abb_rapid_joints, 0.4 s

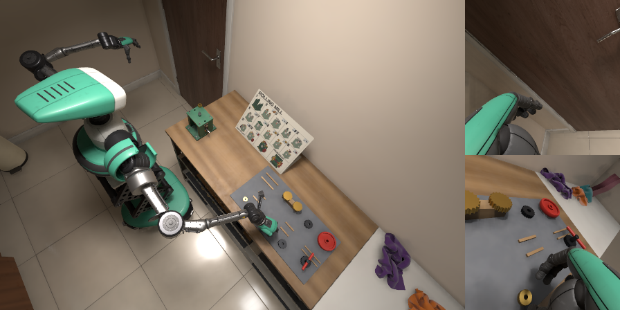R joints 126 101 -129 75 59 -54 47, 357 -752 69, 0 0 -100, 49 -87 0, 36, tips 15 21 125, 24 72 125, 6 72 125, -10 40 66, -21 40 59. L joints 77 116 -62 131 65 -63 55, 384 485 258, 18 11 -98, -85 -48 -21, 96, tips 15 12 123, 21 -106 124, 4 -106 125, -13 -107 122, -28 -104 102. Torso joints 308. Base. Camera 41 -734 1187, 35 31 -88, 76 -64 7
T_ROB_R: MoveAbsJ [125.9,101.3,-129.0,75.4,59.3,-53.8,47.4], vmax, fine, tool0;
T_ROB_R: g_MoveTo 36.0;
T_ROB_R: Set_thumb [14.7,21.1,124.8];
T_ROB_R: Set_index [23.6,71.9,125.3];
T_ROB_R: Set_middle [6.3,72.1,125.3];
T_ROB_R: Set_ring [-9.8,40.5,65.7];
T_ROB_R: Set_little [-21.5,39.5,59.4];
T_ROB_L: MoveAbsJ [77.1,115.9,-62.4,130.8,65.2,-62.7,54.6], vmax, fine, tool0;
T_ROB_L: g_MoveTo 96.0;
T_ROB_L: Set_thumb [15.1,12.0,123.1];
T_ROB_L: Set_index [21.1,-105.7,124.2];
T_ROB_L: Set_middle [4.0,-106.2,125.3];
T_ROB_L: Set_ring [-12.5,-106.9,121.5];
T_ROB_L: Set_little [-28.1,-104.4,102.2];
Set_torso [308.1];
Set_base [0.0,0.0,0.0];

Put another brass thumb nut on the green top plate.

T_ROB_R: MoveAbsJ [113.6,98.4,-125.8,74.0,62.3,-46.5,52.1], vmax, fine, tool0;
T_ROB_R: Set_thumb [14.6,21.2,124.8];
T_ROB_R: Set_middle [6.3,72.8,125.3];
T_ROB_R: Set_ring [-9.8,40.5,65.8];
T_ROB_R: Set_little [-21.3,39.5,59.0];
T_ROB_L: MoveAbsJ [77.2,115.9,-62.3,130.7,65.4,-62.8,54.5], vmax, fine, tool0;
Set_base [0.0,0.1,0.0];
